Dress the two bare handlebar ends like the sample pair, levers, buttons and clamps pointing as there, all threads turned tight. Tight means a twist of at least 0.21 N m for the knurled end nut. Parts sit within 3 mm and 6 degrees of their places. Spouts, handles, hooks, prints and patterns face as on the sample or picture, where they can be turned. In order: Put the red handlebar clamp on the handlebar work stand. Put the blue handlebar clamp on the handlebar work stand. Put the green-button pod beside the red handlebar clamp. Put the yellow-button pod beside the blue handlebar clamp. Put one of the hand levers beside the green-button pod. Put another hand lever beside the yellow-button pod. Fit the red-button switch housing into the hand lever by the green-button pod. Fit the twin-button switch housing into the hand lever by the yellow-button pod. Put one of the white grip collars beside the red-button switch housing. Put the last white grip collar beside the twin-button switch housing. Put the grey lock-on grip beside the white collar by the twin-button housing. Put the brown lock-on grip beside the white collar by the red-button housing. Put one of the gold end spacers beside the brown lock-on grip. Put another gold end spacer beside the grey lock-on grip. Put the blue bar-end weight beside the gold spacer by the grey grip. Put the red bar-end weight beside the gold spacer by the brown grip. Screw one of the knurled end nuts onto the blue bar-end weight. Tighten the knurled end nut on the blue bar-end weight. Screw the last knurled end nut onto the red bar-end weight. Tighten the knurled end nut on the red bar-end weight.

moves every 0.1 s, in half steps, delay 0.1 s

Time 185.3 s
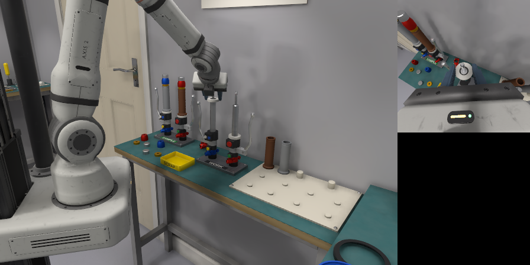C521 R513565511514569571598500480039e443466430

R500574500
R500588500
R500594500
R500580500
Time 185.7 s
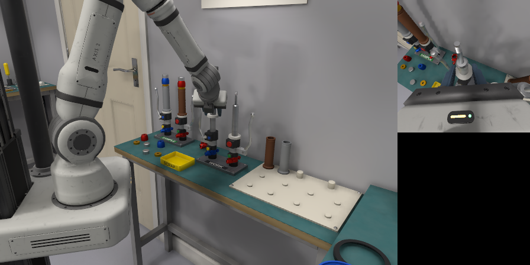C521 R513582512514569571598500480039e452469436

R498560499498500499500
R498534499
R500518500
hold
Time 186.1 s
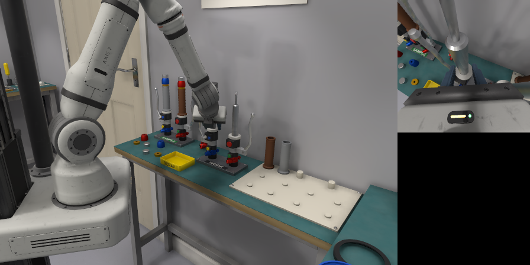C521 R513593512514570570598500480039e461474443

hold
hold
R500500500
R500500500500500500511
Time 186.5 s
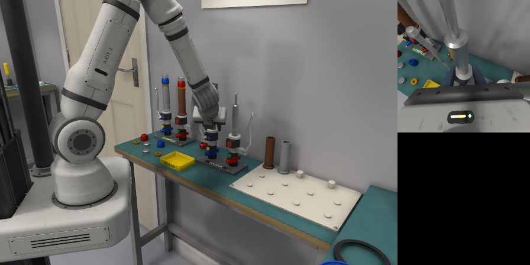C521 R513593512514570570598500480039e462475443

hold
hold
hold
hold
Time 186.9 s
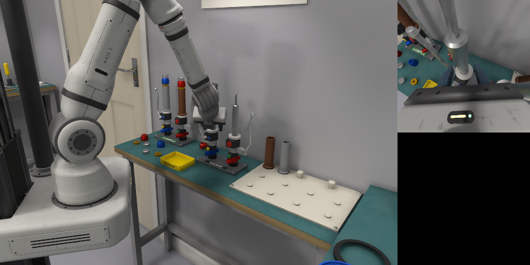C521 R513594512514570570598500480050e462475443

hold
R498492492
R496482482
R493466467
R493458453500500500494
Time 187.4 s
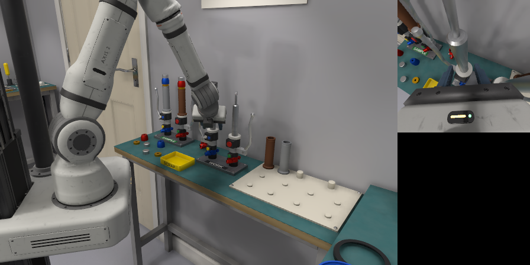C521 R512591509514570570598500480050e460473441

R498464436499502502500
R510478423497504501500
R537502415494504499500
R559522411489502499500
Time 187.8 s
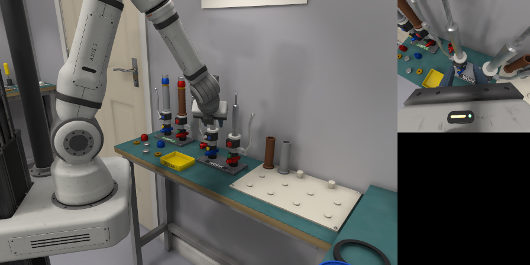C521 R513584494516570569598500478044e453469432

R582538419488502501500
R596544431489506499500
R604552447494508499500
R606554459497510501500
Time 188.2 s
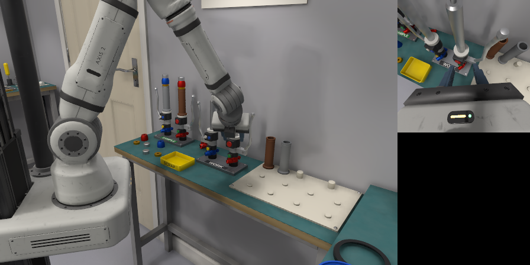C521 R531593478518575563597498475044e464473428

R609558475504512502500
R609560488507514499500
R604560497510518499500
R595556506511520497500
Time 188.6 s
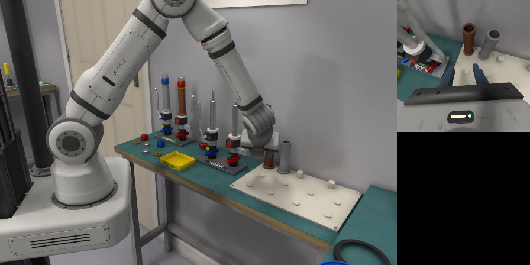C521 R554605473523573564594500467044e485485428

R578544508509518496500
R557530508506514497500
R534518505504508497500
R519510503504504497500
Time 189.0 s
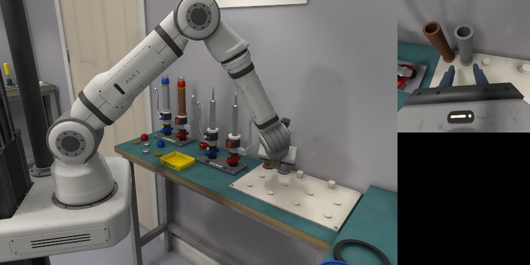C521 R569614474531569565590501457044e497497428

hold
hold
hold
hold
hold
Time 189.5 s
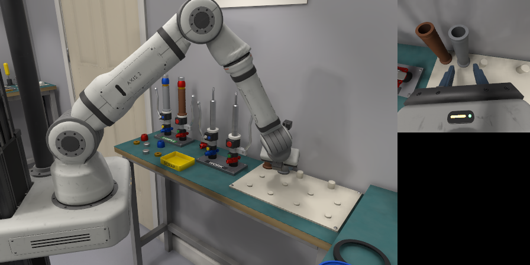C521 R571615474532568566590500456044e499499429

R503504511
R509512521
R514522533
R519526540
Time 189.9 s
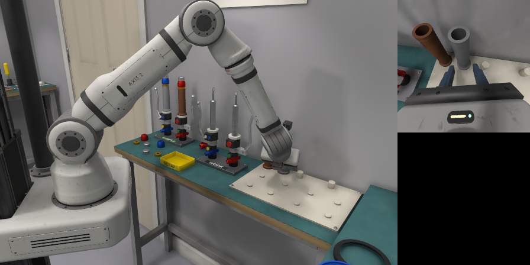C521 R572617477532568566590500456044e500500430

R517522536
R512516525
hold
R503500504
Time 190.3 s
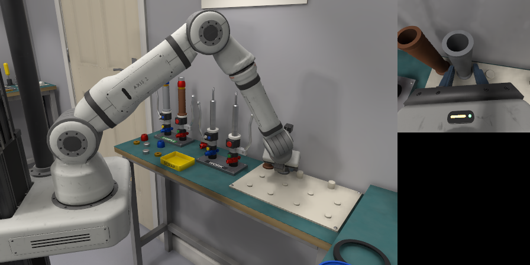C521 R575621484532568566590500456044e503505435

R500498500
hold
R500500500500500500477
hold
hold
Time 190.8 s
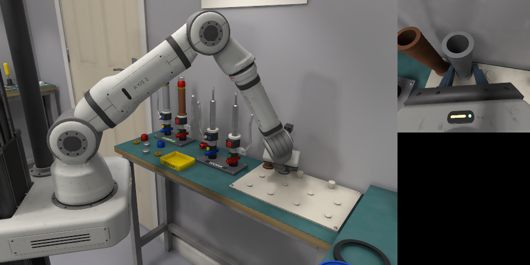C521 R575621484532568566590500456039e503505435

hold
hold
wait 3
R498488499
R499472497
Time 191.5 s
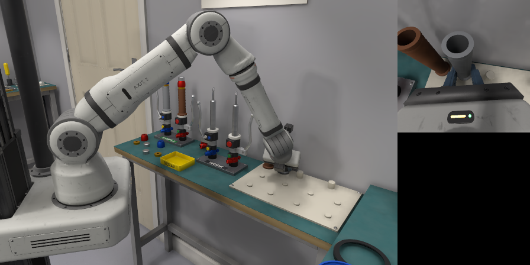C521 R575621484532568566590500456031e503505435

R501446494500502500500
R504424488501502498500
R501406482
R494402481
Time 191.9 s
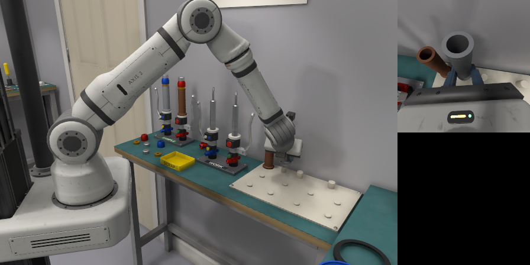C521 R576608482534568566589500455031e498499433

R489416492500498500500
R485440503500496500500
R487466507
R491482504
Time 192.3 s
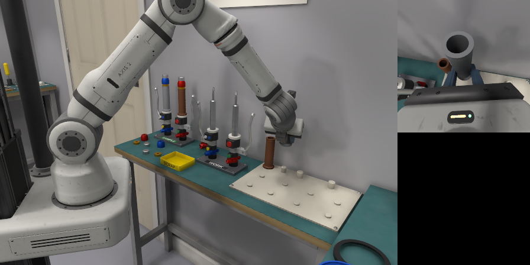C521 R573592481533568566590500456031e489489430

R496492503
hold
R500500500
hold
hold
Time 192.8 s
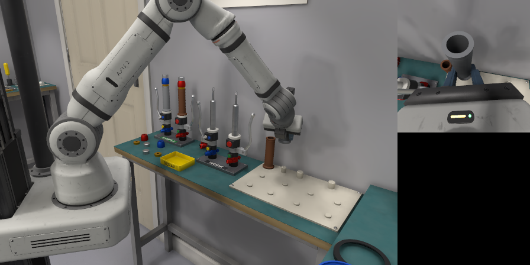C521 R573591481532568566590500456031e487487430

hold
hold
R500500500
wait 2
R494490503500498500500
R486478509500496500500
R473458517499494502500
R460442528499492502500
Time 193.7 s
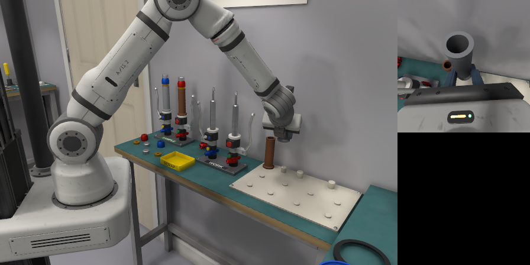C521 R571589482532568567590500457031e486486430

R448424542499492502500
R438412551499492502500
R432408554500492500500
R430408553503492499500
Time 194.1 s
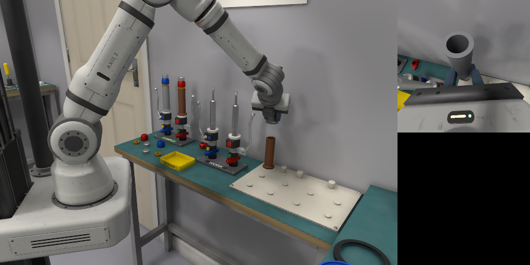C521 R561574490527569567593501462031e473478432

R424414552503492499500
R413422551503492499500
R403432545502490501500
R395440539502488501500
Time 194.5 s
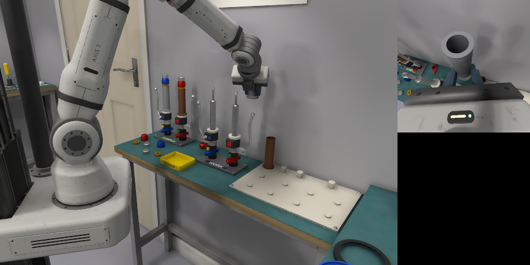C521 R544555502524568570595500467031e455469431

R394456532502488501500
R399472527502488501500
R419490520499488502500
R442506514497490501500
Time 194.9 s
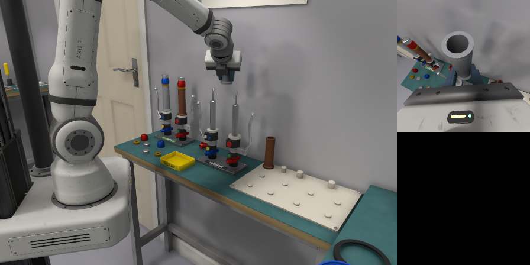C521 R522545509518567572597501475031e438465426

R467510507
R482506504498498499500
R493502501
hold
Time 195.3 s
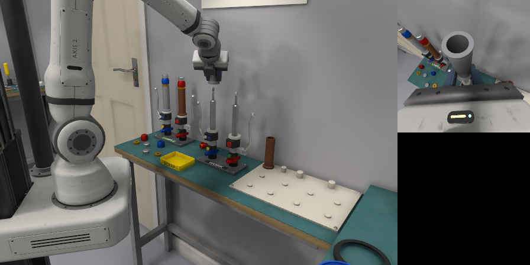C521 R513547511515568572598500479031e434464425

hold
R500500500
hold
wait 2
R500510500
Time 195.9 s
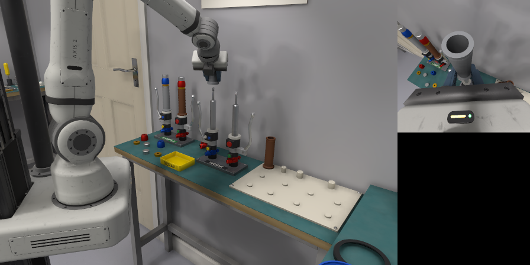C521 R512547511515568572598500480031e434464425

R500524500
R502546501
R502560501
R500556500
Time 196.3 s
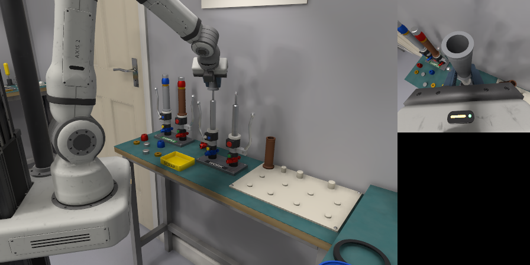C521 R513554511515568572598500480031e436465426

R500542500
R500534500
R500534500
R500550500
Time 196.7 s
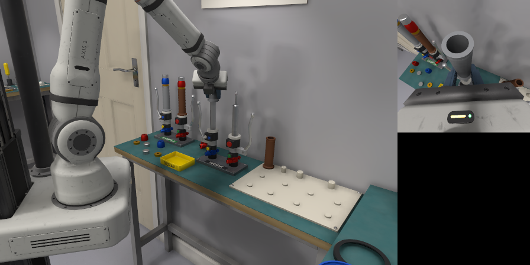C521 R513563512515568572598500480031e442466430

R499572497
R500592500
R500598500
R499584497
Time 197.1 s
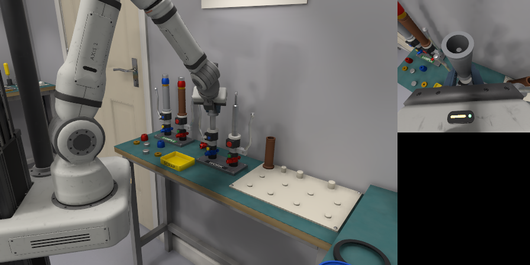C521 R513578512515568572598500480031e450469435

R499562497
R499538497
R500522500
hold
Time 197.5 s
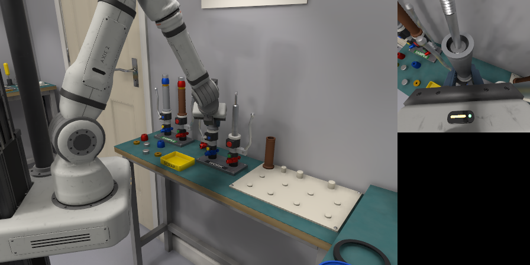C521 R513590512515568572598500480031e459473441

hold
R500500500500500500500
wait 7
R500500500500500500511
hold
hold
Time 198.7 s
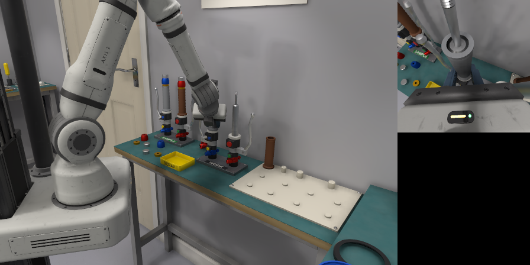C521 R513590512515568572598500480031e460473442

hold
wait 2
R499492490
R495484479
R491470466
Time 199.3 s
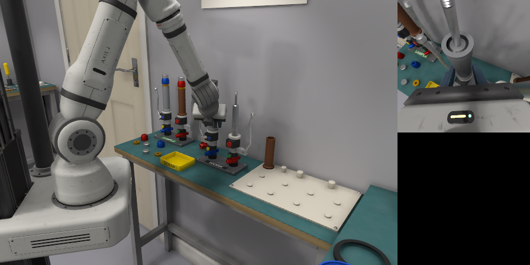C521 R513590511515568572598500480042e459473441

R492460452499500502503
R498460440497498501500
R508472431498494499500
R529500420496486495500
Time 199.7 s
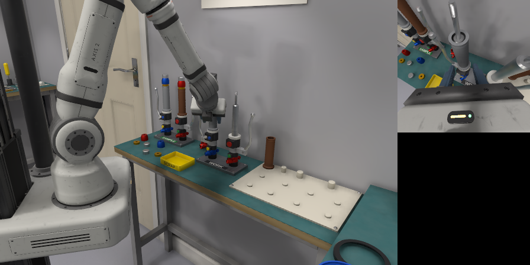C521 R511582501514568571598500480045e452469433

R550526411495478493500
R567542414496468491500
R578550424495462493500
R587560440493466496500
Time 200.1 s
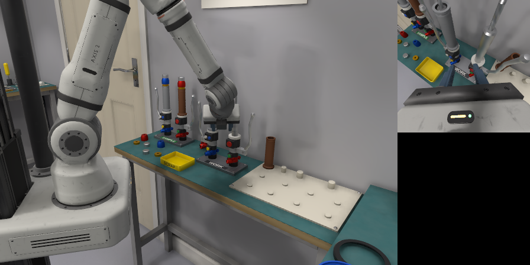C521 R521586483506570571600495496045e462472428

R594568457491474500500
R598570487493486501500
R601568511496498503500
R597562532503508506500
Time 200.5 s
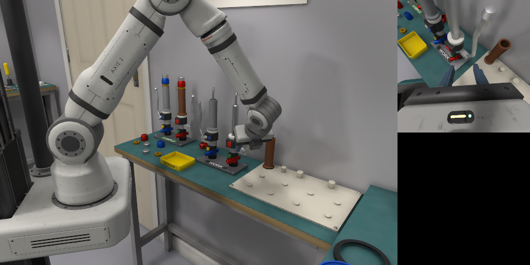C521 R541600474493573567598494517045e486485427

R588556539508514507500
R570544538509514505500
R552532530509512505500
R532518522505510503500
